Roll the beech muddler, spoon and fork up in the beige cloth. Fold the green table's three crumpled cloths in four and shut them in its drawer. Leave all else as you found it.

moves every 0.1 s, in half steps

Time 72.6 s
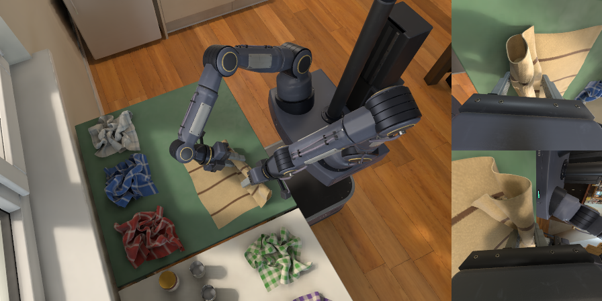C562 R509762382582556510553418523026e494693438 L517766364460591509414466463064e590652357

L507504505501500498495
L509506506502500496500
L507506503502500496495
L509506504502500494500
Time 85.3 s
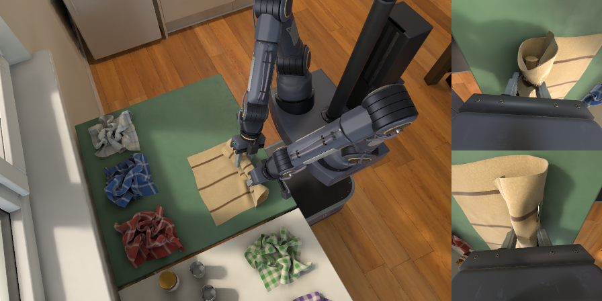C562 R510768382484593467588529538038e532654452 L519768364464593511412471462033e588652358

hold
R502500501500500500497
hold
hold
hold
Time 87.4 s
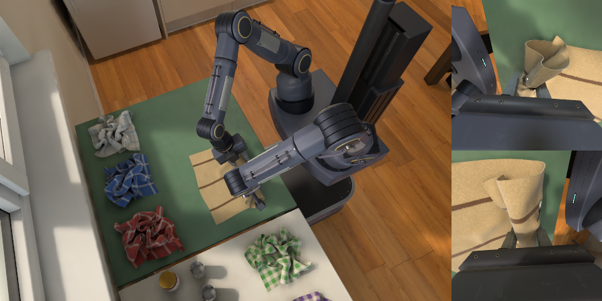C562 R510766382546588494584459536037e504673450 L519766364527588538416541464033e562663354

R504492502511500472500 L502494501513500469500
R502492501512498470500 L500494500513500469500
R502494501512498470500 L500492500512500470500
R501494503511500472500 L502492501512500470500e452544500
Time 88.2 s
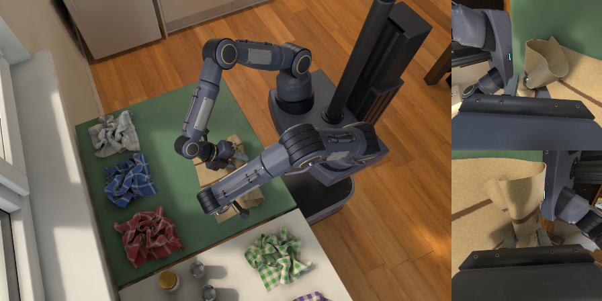C562 R511764383577563507560424526037e493691442 L519764364558563552440576474033e544680352

R502496501505500487497 L502498501505500487500
R502498501503500493497 L501498503503500493505
hold
hold
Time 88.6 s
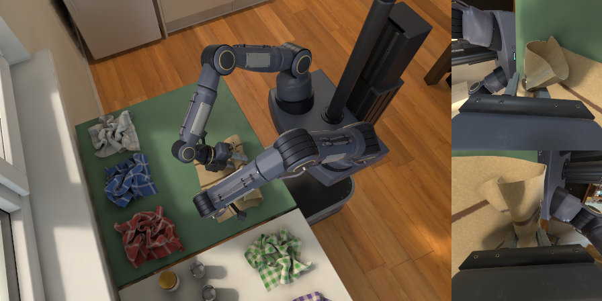C562 R511764383582556509553418523035e492694440 L519763364563556554447582478032e542683351

L502498501
R501498503499500502497
hold
hold
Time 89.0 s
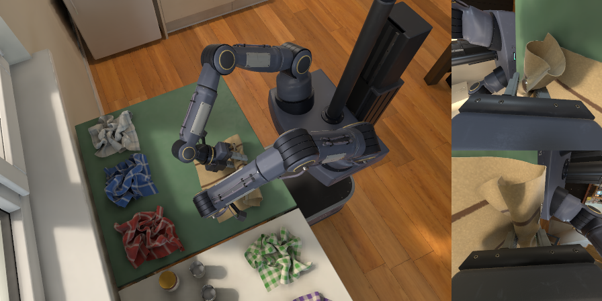C562 R511764383582556509553419523034e492694440 L519763364563556554447582478031e542683351

R502498501500500500500 L502498501499498497505
R502498501500500500497
L502500501499500502505
R501500503500500500497 L502498501499500502505
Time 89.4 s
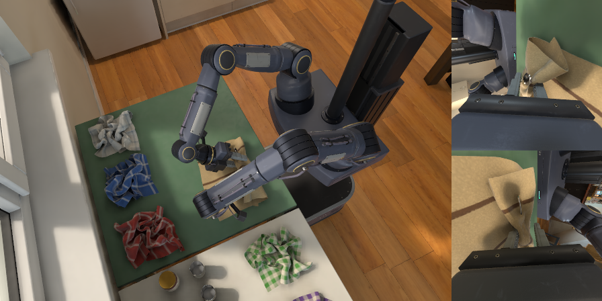C562 R511763383582556509553418523031e492694440 L519763364563556554447582477024e542683351

L502498501500500500505
R502498501500500500497 L502498501500500500505
L502498501500500500505
R502498501500500500497 L501498503500500500505
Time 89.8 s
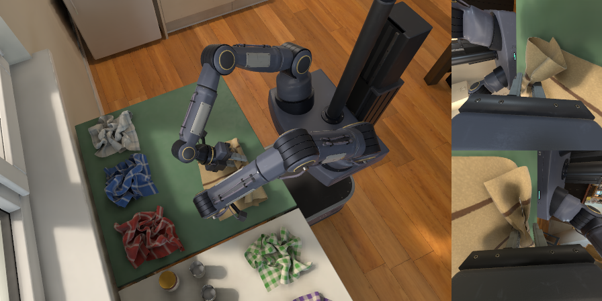C562 R511763383582556509553418523025e492694440 L519763364563556554447582477019e542683351

hold
R502498501500500500497
L502500501
R502498501500500500497
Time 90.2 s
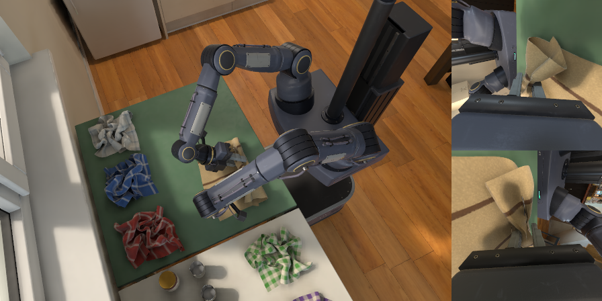C562 R511764383582556510553418523020e492694440 L519763364563555554447582478018e542683351

hold
R502498501500500500505 L500500500
R500498500 L498500499
R498500499 L496502498
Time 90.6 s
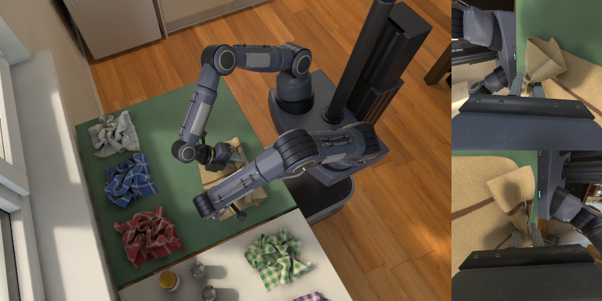C562 R510764382582556509553418523018e492694440 L519763364563555554447582478018e542684351

R496502498 L494504500
R494502498 L492504499
R494504498 L493506497499500502505
R496504498 L494506498
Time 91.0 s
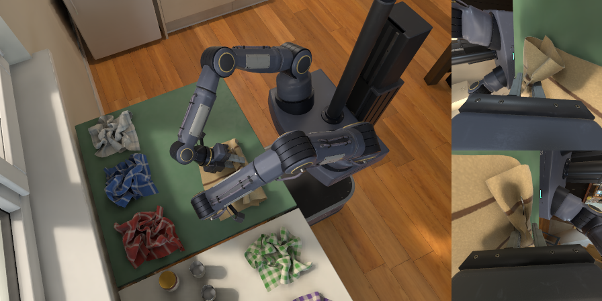C562 R509764382582556510553418523023e492696439 L517764364563555554447582478018e541685350

R496502498 L494504498
R496500500 L496504498
hold
L500504500
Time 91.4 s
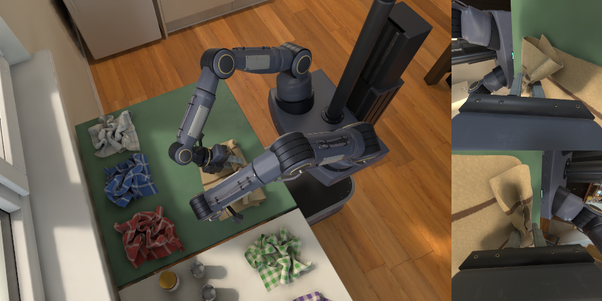C562 R508765381582556509553418523023e492697439 L516765363563555554447582478018e540686350

hold
hold
R504498502 L502502501497498501515
R504498502498500499506 L504502502497498501509
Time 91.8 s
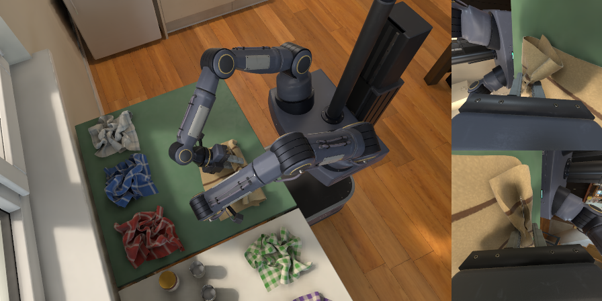C562 R508765381582556509553418523023e492697439 L516765363563555554447582478018e540686350

R506496502 L504502502
R506496502500500500514 L506500502497500501519
R506494502 L506498502
R502496501498500504509 L504492502497500503518
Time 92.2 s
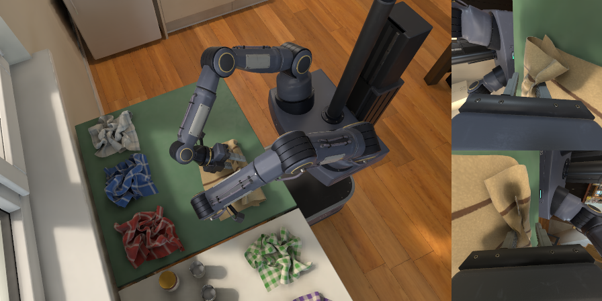C562 R509764382582556509553418523041e492696439 L517764363563556554447582477039e541685350

R498494499498500506500 L496492498496498505500
R491494496497500507508 L491494496495498507509
R481488492495500511500 L481488492493500512500
R473484491493500517505 L476486490492500519505
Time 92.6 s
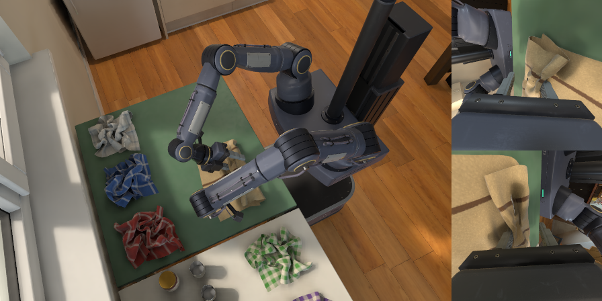C562 R506762380579561508558423526056e493694440 L514762362559562552442577473056e542683351

R478478491491500522500 L478478491491500522500
R483476493489500526500 L483474493489500526500
R488476497488500530500 L488476497488502530500
R488474497486500533504 L488476497486502533504
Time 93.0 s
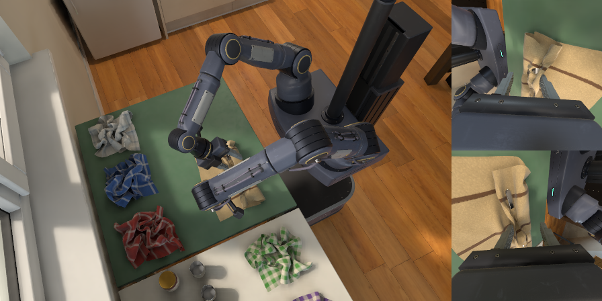C562 R502757379565576502572438532060e496685443 L510757361545576546428562468060e548675352

R493478497486500533500 L492478499486500533500
R496484498486500533500 L496484498486500533500
R502490501486500533500 L502490501486500533500
R505494504486500533500 L506492502487500531500
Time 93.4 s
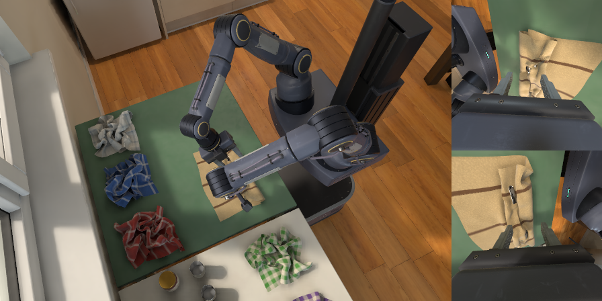C562 R502754379545589493584461537060e503674449 L510754360525589537416539463060e560665354

R509496506487500531500 L511494505487500531500
R513496505487500531500 L515496506485500531500e563462515
R519496508487500531500 L519496508485500531500
R522496509488500530497 L520496508488500530496
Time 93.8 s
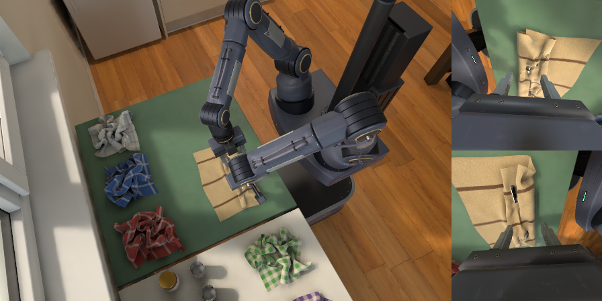C562 R505754380523596484590485540060e512665456 L512754362504596527410515460060e574657357

R522496509490500524500 L520498508490500524500
R519498508492500520500 L519498508492500520500
R512500507495500513500 L514498508495500513506
R509500506497500507500 L509498506496500509514
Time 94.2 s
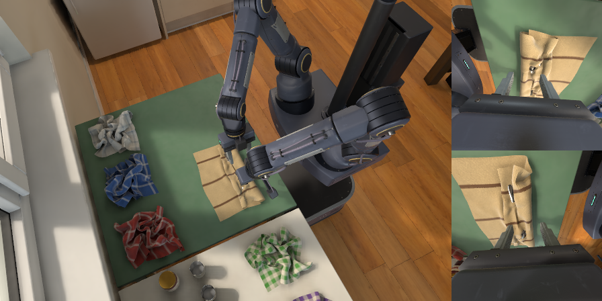C562 R508753381512597478591498541057e519659460 L516754363492597522409502460056e585653358

R505498504498502504500 L504500502
hold
L502498501
R502500501 L502498501500500500503
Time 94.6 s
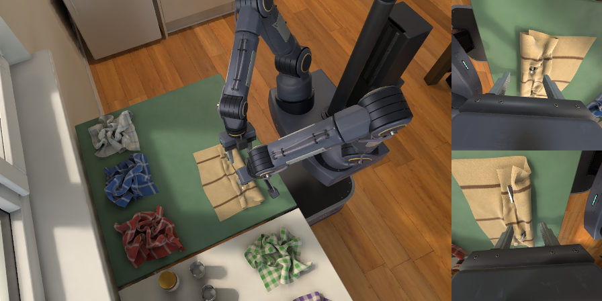C562 R508753381510597478592500540057e520658461 L516754363490597521409500459070e586653358

R502500501500498500503 L502498501500500500495
hold
hold
hold
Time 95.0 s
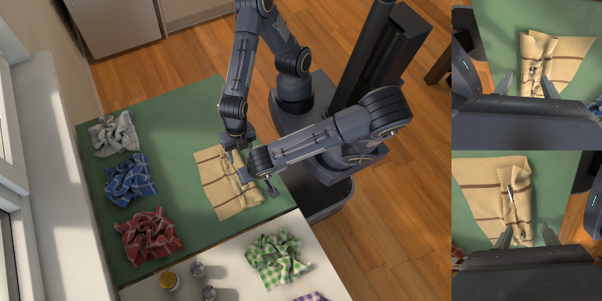C562 R508754381510597478591500541060e519659461 L516754363490597521409500459065e586653358

R495498502502500501496 L496498498498500499496
R488498504506502502491 L491498496494500498486
R476500505511502505500 L480500490489500495500
R465500507517500507486 L473500482483500493480
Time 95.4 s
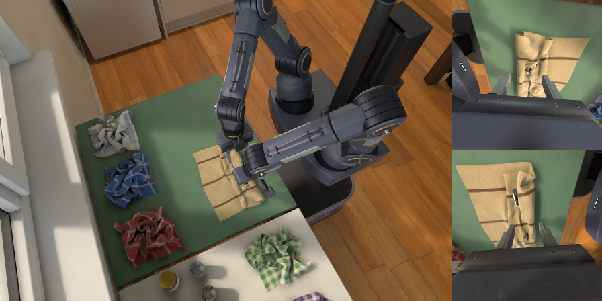C562 R504754382508598483592500540046e519659459 L513754361493598516409500460059e583653359

R451500510519500508500 L464500477481500492500
R443500511520500510495 L457500472480502492490
R441502513518500509500 L454502470481502492500
R442504511515500506494 L454502470485500494493
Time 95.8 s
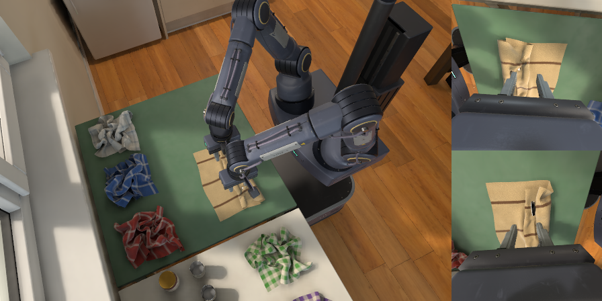C562 R492754384501600497592500540036e517662453 L503754355499600503408500460035e573656362

R442508511509502504500 L454508470
R442514509 L454514470496500500500
R441528508501500503500 L454528470
R446540506 L457540474
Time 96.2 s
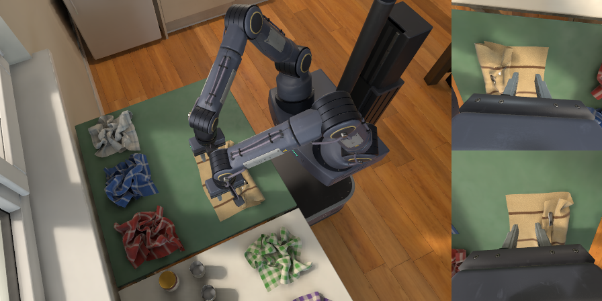C562 R479759385500600500592500540035e512666450 L493759348500600500408500460034e562661362

R462542504 L469542481
R480536502 L482536491e467522502
R493528501 L493528497
R498524499 L498524499
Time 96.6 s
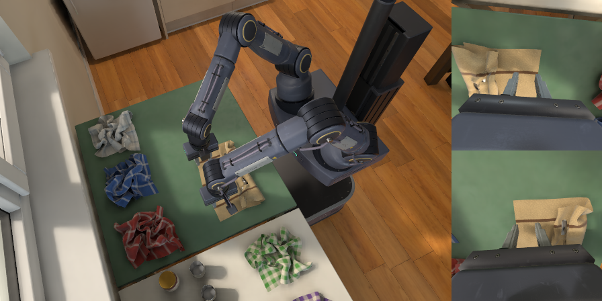C562 R475766385500600500592500540035e508671447 L490766346500600500408500460034e555666361

R500520500500500500500 L501518498
R500514500 L502514501
R501508503 L502508501
R502504501 L502504501
